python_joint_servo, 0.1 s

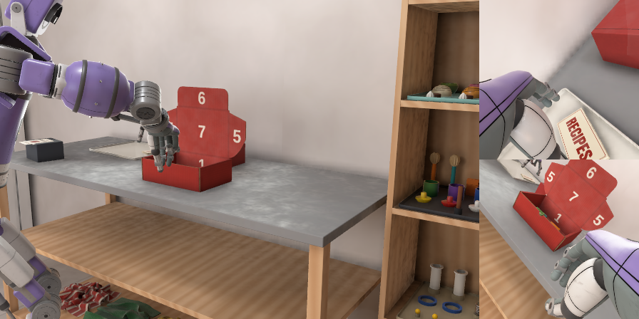R joints 75 96 -64 97 139 -56 -76, 404 -401 153, 9 14 -99, 52 84 17, 24, tips 15 27 124, 24 67 125, 6 66 125, -10 41 66. L joints 55 73 -38 89 57 -50 32, 531 476 67, 1 -1 -100, -97 -25 -1, 96, tips 15 12 123, 24 -106 124, 6 -107 125, -10 -40 66. Torso joints 439. Base. Camera 167 -1618 433, 34 92 -21, 94 -34 1
right.servo_j([1.303, 1.676, -1.112, 1.701, 2.428, -0.974, -1.335])
right.gripper.move(0.024)
right.move_thumb(0.015, 0.027, 0.124)
right.move_index(0.024, 0.067, 0.125)
right.move_middle(0.006, 0.066, 0.125)
right.move_ring(-0.010, 0.041, 0.066)
left.servo_j([0.966, 1.270, -0.660, 1.553, 0.993, -0.869, 0.551])
left.gripper.move(0.096)
left.move_thumb(0.015, 0.012, 0.123)
left.move_index(0.024, -0.106, 0.124)
left.move_middle(0.006, -0.107, 0.125)
left.move_ring(-0.010, -0.040, 0.066)
torso.move(0.439)
base.move(0.000, 0.000, 0.000)

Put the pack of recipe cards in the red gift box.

right.servo_j([1.303, 1.677, -1.113, 1.700, 2.430, -0.974, -1.336])
right.gripper.move(0.023)
left.servo_j([0.951, 1.247, -0.668, 1.527, 0.961, -0.841, 0.558])
left.move_thumb(0.015, 0.013, 0.123)
left.move_middle(0.006, -0.106, 0.125)
